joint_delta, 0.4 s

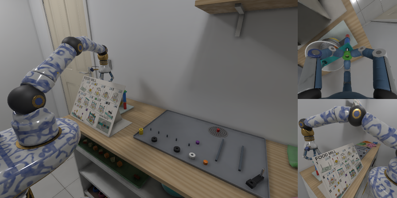R joints -20 52 7 52 -6 78 0, 618 240 182, -1 0 -100, 90 44 -1, 20, tips 0 -18 132, 16 8 132, -15 8 132. Torso joints 579. Base. Camera -93 -669 504, 76 53 -38, 57 -82 0

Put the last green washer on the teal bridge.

R501502500511500487500485t500503499i496498498m504498498 B500500500
